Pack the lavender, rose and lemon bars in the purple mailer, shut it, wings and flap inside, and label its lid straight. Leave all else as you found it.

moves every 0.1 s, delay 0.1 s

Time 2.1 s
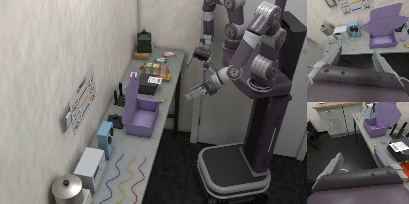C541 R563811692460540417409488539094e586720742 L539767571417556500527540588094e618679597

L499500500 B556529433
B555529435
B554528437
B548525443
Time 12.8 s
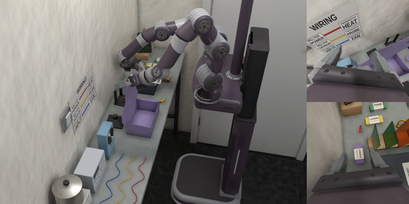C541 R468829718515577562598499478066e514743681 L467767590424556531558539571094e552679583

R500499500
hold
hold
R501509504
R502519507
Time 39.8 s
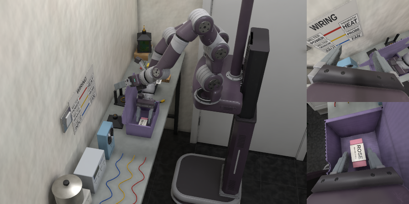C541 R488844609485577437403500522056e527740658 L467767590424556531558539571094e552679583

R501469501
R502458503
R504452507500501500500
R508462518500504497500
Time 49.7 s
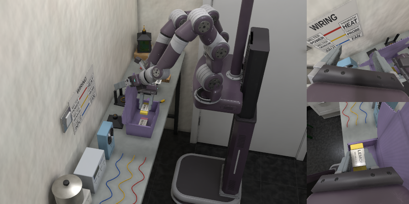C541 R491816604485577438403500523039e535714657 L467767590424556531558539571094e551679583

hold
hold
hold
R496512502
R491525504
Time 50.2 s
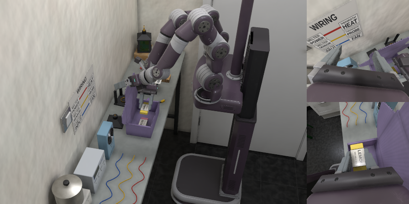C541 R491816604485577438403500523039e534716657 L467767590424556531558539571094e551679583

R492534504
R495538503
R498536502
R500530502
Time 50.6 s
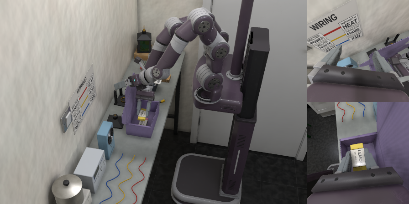C541 R487829605486577438402500522039e529727656 L466767590424556531558539571094e551679583

R501522502
R501515502500500500517
R501507501
hold
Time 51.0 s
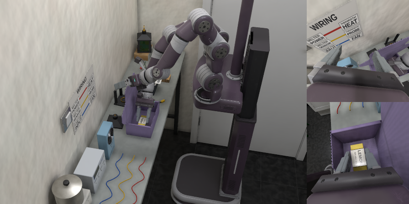C541 R487841606486577437403500522056e527737655 L467767590424556531558539571094e551679583

hold
hold
hold
R501485501
R501470502
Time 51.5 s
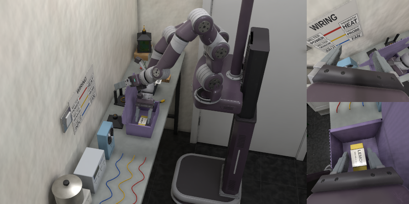C541 R487841606486577438403500522056e527737655 L467767590424556531558539571094e551679583

R505460507
R511457514
R520467527
R528482538
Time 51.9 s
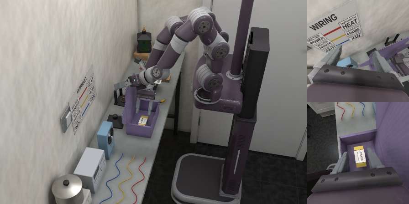C541 R489825609485577438403500523056e532722659 L467767590424556532558539571094e551679583

R531490543
R532492544
R533493544e512485527
R533493544e511485528 Le501501501
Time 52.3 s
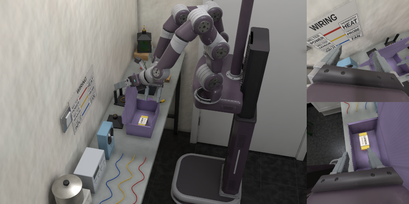C541 R503818629485577437403499523056e540711673 L467767590424556532558539571094e551678583

R532493544
R533494544500499499500
R532494544
R532493544
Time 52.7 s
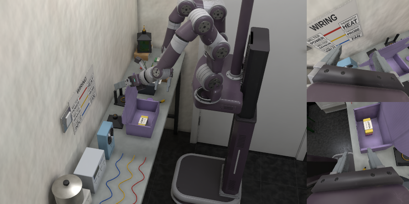C541 R517815649485576437403499523056e547705686 L467767590424556532558539571094e551679583

R533493543
R532494543
R532494544
R531494542
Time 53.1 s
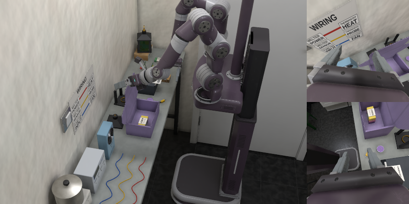C541 R528813667485576437403499523056e553702697 L467767590424556532558539571094e551679583

R525495534500499499500
R519497524
R511498513
hold
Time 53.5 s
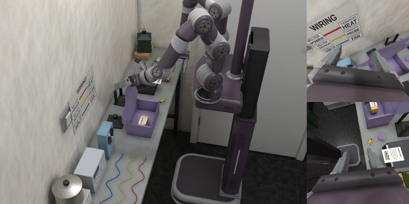C541 R540810683485576437403499523056e560700709 L467767590424556532558540571094e551679583

hold
hold
hold
hold
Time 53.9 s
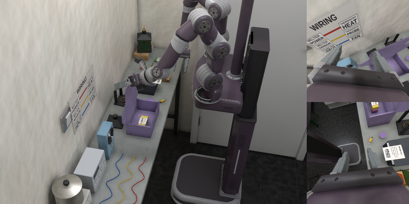C541 R540810683486576437402500522056e560699709 L467767590424556531558540571094e551679583

R501498500 L501497500
R500492500e500492500 L501492500e500492500
R500484500e500484500 L501484500e499484500
R501478500e501478499 L500477499e501479500
R501473500e503475497 L500473499e504478501
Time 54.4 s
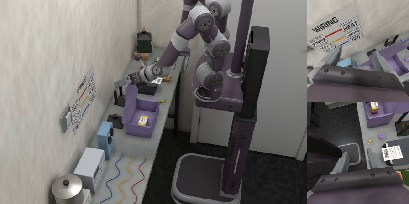C541 R540807683486576437402500522056e560696708 L467763590424556531558540571094e552675584

R501474499e502476498 L501474500e503478501
R501479499e499479501 L501478500e500479500
R501480500e499480501 L501480500e499479500
R500479500e500479500 L500479500e500478500
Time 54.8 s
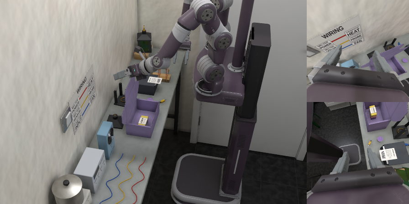C541 R540795683486577437402500522056e561683708 L467751590424556531558540571094e553663584

R501481500e499481501 L501481500e498480499
R501487499e497487504 L501487500e495484498
hold
hold
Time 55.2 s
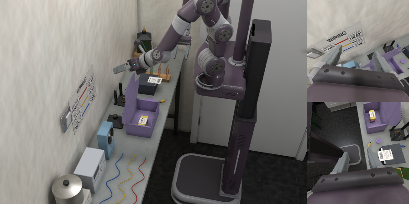C541 R540788683486576437402500522056e560677709 L467744590423556531558540571094e551656583

hold
hold
R501499500
B500502500
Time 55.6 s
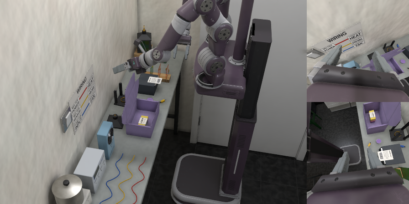C541 R540788683486576437402500522056e560677708 L467744590424556531558540571094e551657583

B501509500
B501521500
B502534499
B503546499
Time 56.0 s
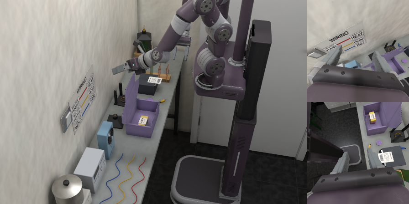C541 R539788678486576437402500522056e559677704 L465744586423556531558540571094e550657579

B503554499
B504559499
L501499499 B504560499
B504559499
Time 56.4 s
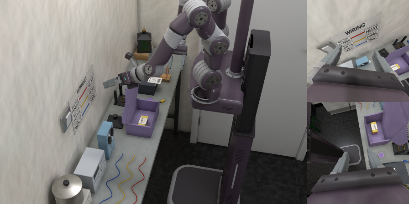C541 R532788653486577437403500522056e553677682 L458745560424556532558539571094e543657557

B503555499
B503546499
B502536499
B502525500
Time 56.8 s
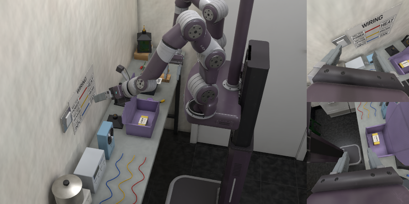C541 R525788631486577438403500523056e546677659 L451745538424556532559539571094e537657534

B501511500
hold
hold
hold
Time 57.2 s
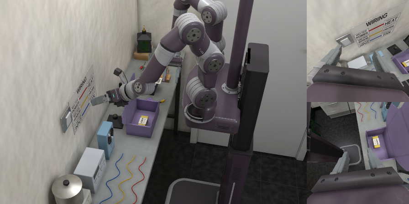C541 R524788628485576437403500523056e545677653 L450744536424556532559540570094e535657528

hold
hold
hold
hold
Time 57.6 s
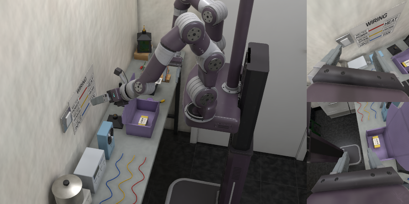C541 R524788627485577437403500523056e545677653 L450744535424556532559539571094e535657528

hold
hold
R500500503504493501494 L503504510500505498500
R500500506508486502487 L505509520501510496500
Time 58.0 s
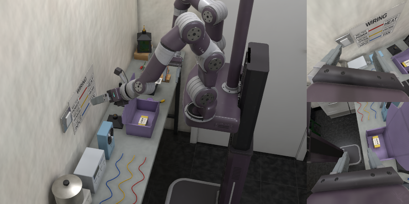C541 R524788628486577438402500521056e545677653 L450744536424557533560539570094e535657528

R499499507509484503500 L506512526502512494500
R498499508509484503494 L507515530502514491500
R499500508509484502500 L508517533502516491500
R499500508510484502493 L509517533501517492492
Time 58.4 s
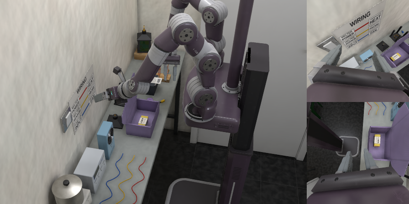C541 R524788631497585447400494496037e543674649 L453751548439563548576530557094e529657528

R498500508510484503500 L510520532500518493500
R498500509509484503500 L509522530500517493487
R498499509509484503500 L509524529500517492500
R498499509509484502500 L509525527499517492488
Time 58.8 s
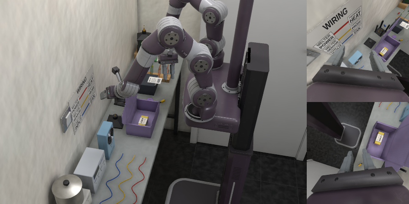C541 R522788635505592460405493471030e542672645 L457760562461569561591520535076e518661530

R498500509509484502500 L509526525498517492500
R497500509509484503500 L509528524497517492486
R496499509509484504500 L509529523496517493500
R496499509509484504500 L509529522495517495487
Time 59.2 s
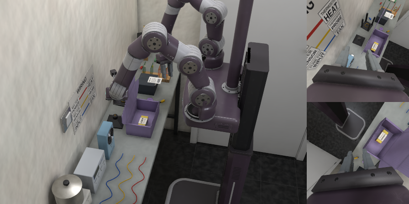C541 R521788639509596475415494447030e541670641 L460773574487575565599509510050e505669534

R497499510509484504500 L509530522494517496500
R496499510509484503500 L508528520494516497493
R495499510508484503500 L507523516495513497500
R494500510508483503500 L505517511496509498500
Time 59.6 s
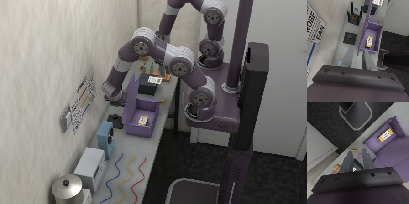C541 R518788644508599492434499425030e542669638 L464787584510581558598501481030e493681543

R494500510508483503500 L503508505498505499500
R494499510509484503500
R494499510509484504500
R494499509508483503500
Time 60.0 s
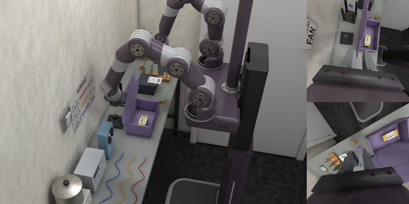C541 R515789648504600505452506413030e541669636 L464789585514582556597500477030e491683545

R494499510508483501500 L501499500
R492499510508483500500
R492500510508483502500
R491500510507484504500
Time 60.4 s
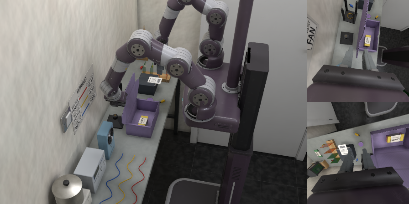C541 R512789653499599517477516404030e542670634 L464789585513582556597500477030e492683545

R489499510505484506500
R488500510502484507500
R487501510497485508500
R485502509492487509500
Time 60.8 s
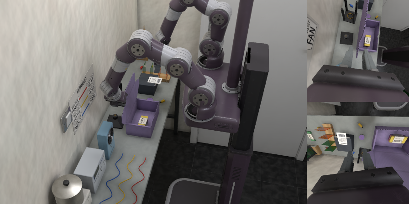C541 R505789658483597518502519402030e544671636 L464789585513582556597500477030e492682545

R484501508489489510500
R485501507488491510500e476495538 Le501500500
R486502506487491511500
R488501504487491512500
